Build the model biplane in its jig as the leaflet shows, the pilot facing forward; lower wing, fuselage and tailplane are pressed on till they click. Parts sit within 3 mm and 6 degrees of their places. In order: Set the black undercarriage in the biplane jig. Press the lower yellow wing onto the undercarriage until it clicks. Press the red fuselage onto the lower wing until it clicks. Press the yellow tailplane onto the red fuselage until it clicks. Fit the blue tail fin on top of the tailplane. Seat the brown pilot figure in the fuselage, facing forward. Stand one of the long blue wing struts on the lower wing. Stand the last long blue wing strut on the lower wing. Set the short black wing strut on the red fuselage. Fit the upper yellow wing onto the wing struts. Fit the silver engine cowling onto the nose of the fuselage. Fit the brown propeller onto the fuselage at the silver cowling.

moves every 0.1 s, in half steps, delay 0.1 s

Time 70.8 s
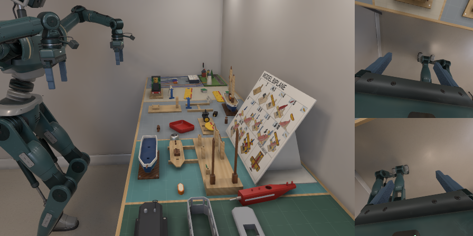C520 R393563511500600500501500400110e335521466 L416573686500600501500501400110e354503726

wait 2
L501500504499496498500
L501498512497492500500
L503498518496488498500
L503500523495484496500e482512509
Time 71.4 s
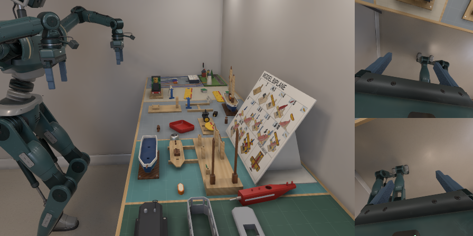C520 R393563511500600500501500400110e335521466 L417572688501600499505499400110e353505728

L502500529492478496500e476516511
L504500532489472496500e471522515
L505504536486470495500e471530515
L503508538485468497500e467534515
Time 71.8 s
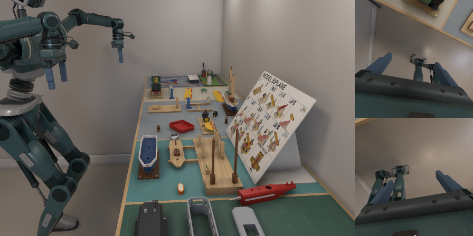C520 R393563511500600500501500400110e335521466 L418573696505600491525491404110e346510731

L504512535482466496500e471544515
L507516532480464497500e469554516
L508522527476464498500e477560513
L511528517474464499500e480566510
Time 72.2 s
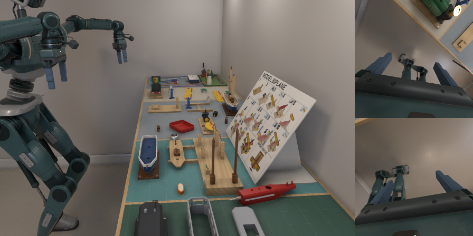C520 R393563511500600500501500400110e335521466 L419576703511597478549475416110e340521734

L516534508471464502500e490570507
L520538497470468503500e498574501
L527542482468472504500e510576497
L535542463468476507500e524578492
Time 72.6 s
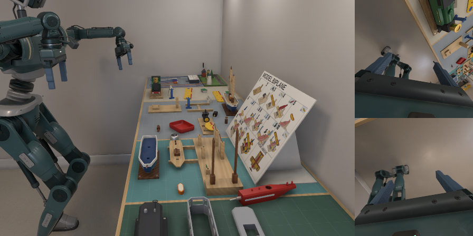C520 R393563511500600500501500400110e335522466 L422583703517591462566461436110e339533735

Re500496500 L543538447469480509500e539576485
L548536434470484510500e550570480
L552528420473488511500e561560474
L555522408474492512500e569552468
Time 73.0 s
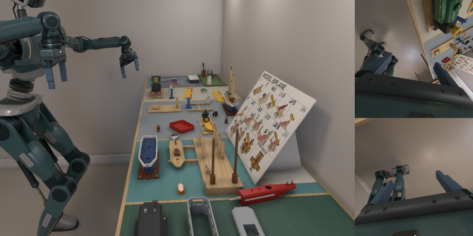C520 R393563511500600500501500400110e335522465 L433592689517580442578454459110e350553730

L556514399478498511500e579542462
L557506394484502512500e583530457
L553502392491506512500e589518452
Re498494501 L548502395500510510500e588504448
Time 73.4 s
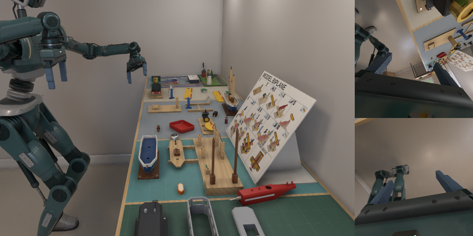C520 R393563511500600500501500400110e335522465 L444594669510573433583456465110e364559723

L544502403509514508500e588494443
L541504416518516504500e585484440
L537506429527518502500e580474439
L535504443533520500500e574466436
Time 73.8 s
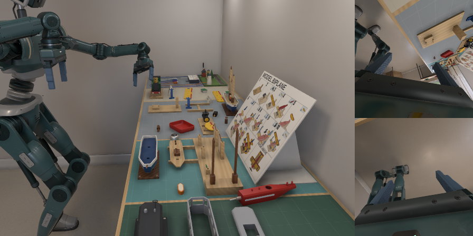C520 R393563511500600500501500400110e335522466 L455596647497581441579466449110e387557707

L536500458536518498500e567458436
L537496472536516495500e557454439
L535490483538514494500e549450442
Re498494501 L531484491540512493500e540452447
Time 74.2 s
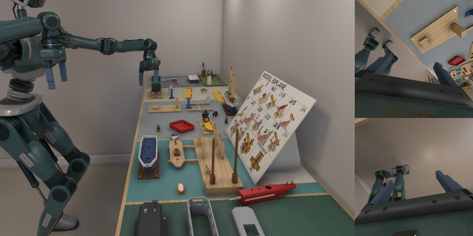C520 R393563511500600500501500400110e335522465 L463595640493594466571481432110e401547693

L530478497537510492500e531460449
L528474501531508491500e524462456
L525476503527506492500e519466463
L519478505522504493500e515472471
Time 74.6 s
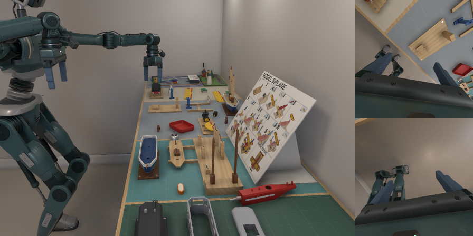C520 R393563511500600500501500400110e335521466 L469590640497600491566495425110e406538684

L515482503516502495500e510476477
L510488503512502496500
L506492501
L501498502
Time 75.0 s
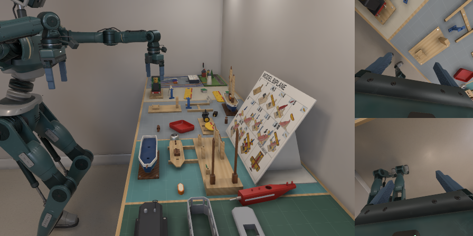C520 R393563511500600500501500400110e335521466 L471587641500600500564500423110e408535680

hold
hold
hold
B501501498
B504504493
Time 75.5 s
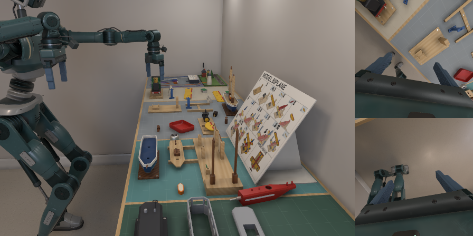C520 R393563511500600500500500400110e335521466 L471587641500600500564500423110e408535680

B509509485
B514514477
B518519469
B523523461
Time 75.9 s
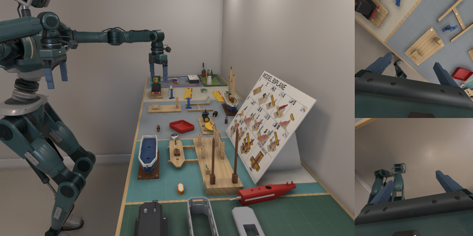C520 R393563512500600500494500400110e332521471 L479587637500600500559500419110e419535680

B527526454
B530529449
B532532446
B535533443
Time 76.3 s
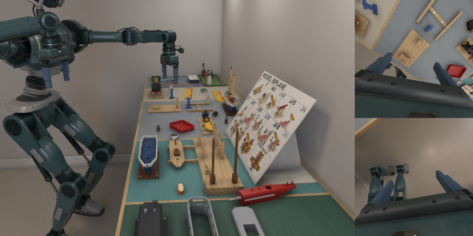C520 R392563514500600500481500402110e327521479 L494587626500600500548500412110e436535678

B536534440
B536534439
B536534440
B535533442
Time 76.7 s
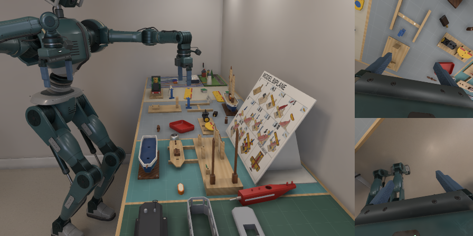C520 R392563517500600500464500407110e321521494 L512587609500600500531500405110e464535670

B533532444
B531530448
B528527454
B524523460
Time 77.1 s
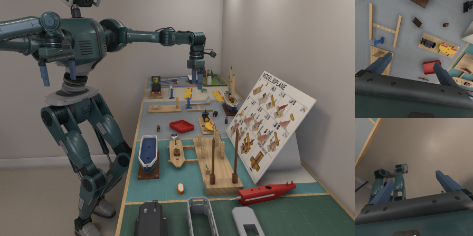C520 R392563520500600500449500414110e318521510 L526587591500600500515500401110e489535658

B519519466
B515515474
B510511482
B505506491
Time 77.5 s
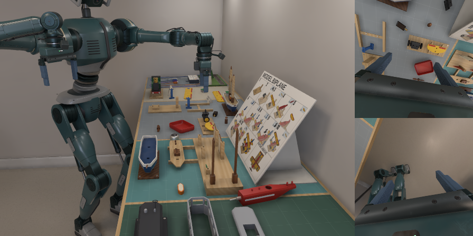C520 R392563522500600500441500419110e318521519 L532587579500600500506500400110e504535649

hold
hold
hold
hold
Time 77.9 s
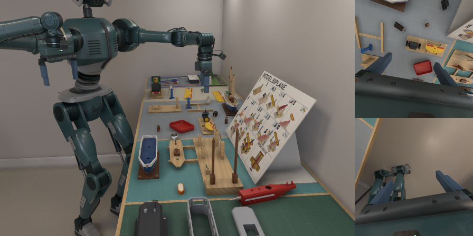C520 R392563522500600500440500420110e318521521 L532587578500600500505500400110e506535647

hold
L500512500500500500469
L501526502
L502550503
L505566504500498500500
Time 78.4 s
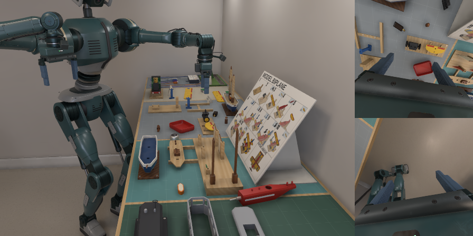C520 R392563522500600500440500420110e318521521 L533591578500600500505500400092e506538648

L505570504
L504562502
L502546503
L501528502
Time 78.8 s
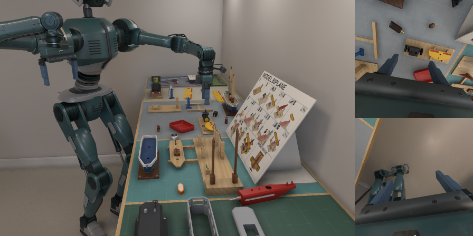C520 R392563522500600500440500420110e318521521 L533605579500600500506500400079e505544647

L500512500
hold
L500500500
hold
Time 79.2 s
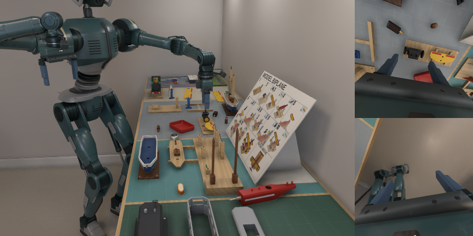C520 R392563522500600500440500420110e318521521 L534608579500600500506500400079e504545647

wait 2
L500508500
L501520502
L501538502500498497500
L501550502
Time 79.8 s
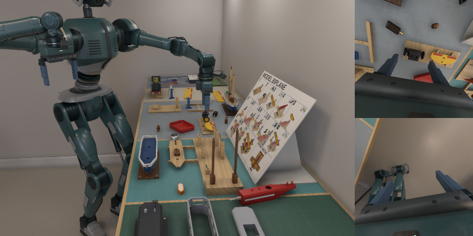C520 R392563522500600500440500420110e318521521 L534612579501600500506500400079e504547647

L500552500500500500500e492516493
L502544499
L500532500
L500520500
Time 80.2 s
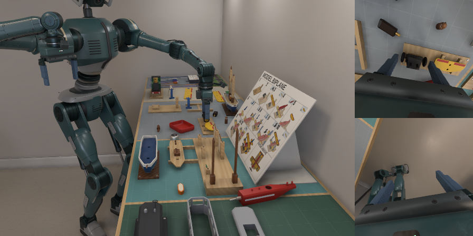C520 R392563522500600500440500420110e318521521 L534621580500600500506500400079e503550645

L502508499
hold
hold
L498500501500500500493
hold
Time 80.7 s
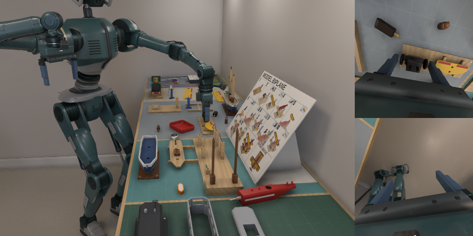C520 R392563522500600500440500420110e318521521 L534623579501600500506500400079e502551645

L500500500500500500493
L500500500500500500493
L500500500500500500493
hold
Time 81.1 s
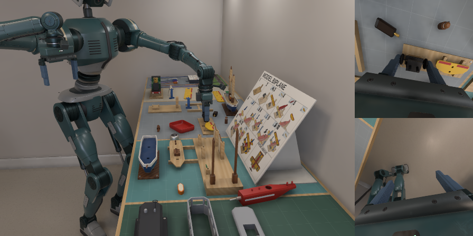C520 R392563522500600500440500420110e318521521 L534623580501600500506500400067e502552645

hold
L500500500500500500493
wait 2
L500484500
L500468500
L495452504
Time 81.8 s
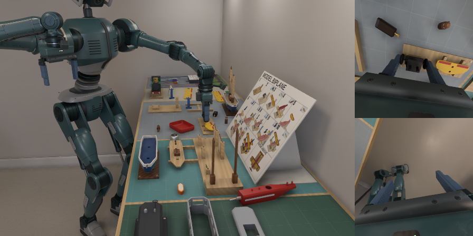C520 R392563522500600500440500420110e318521521 L534621580501600500506500400066e503550646

L484446512
L462448529
L438456547
L425466560e520484583
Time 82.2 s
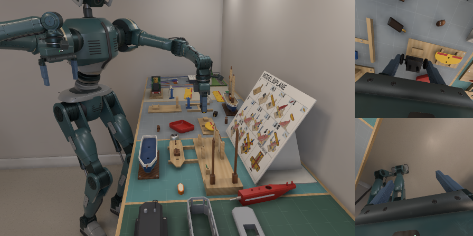C520 R392563522500600500440500420110e318521521 L528610584501600500506500400066e507546657

L418474565e515484579
L414480565501502502500
L412486567
L412492567
